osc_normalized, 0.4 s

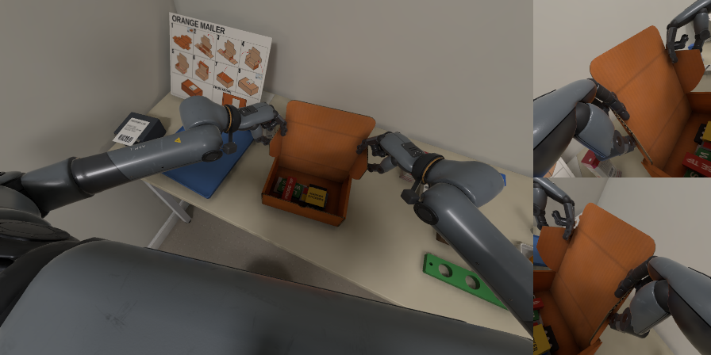R 494 -171 197, 27 34 -90, 81 42 40, 14, tips 17 25 124, 25 67 125, 6 44 75, -13 40 67. L 518 76 197, 18 -39 -90, -70 60 -40, 13, tips 17 -25 123, 25 -67 125, 6 -43 75, -13 -40 67. Base. Camera 115 14 672, 49 10 -87, 21 -98 0

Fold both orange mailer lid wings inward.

[-0.011, 0.054, 0.000, 0.072, 0.030, -0.433, 0.77, 0.003, 0.008, 0.001, 0.000, 0.000, 0.000, 0.000, 0.000, 0.000, 0.000, 0.000, 0.000, -0.019, -0.055, -0.002, -0.065, 0.045, 0.427, 0.81, 0.007, -0.006, 0.003, 0.000, 0.000, 0.000, 0.000, 0.000, 0.000, 0.000, 0.000, 0.000, 0.000, 0.000, 0.000]
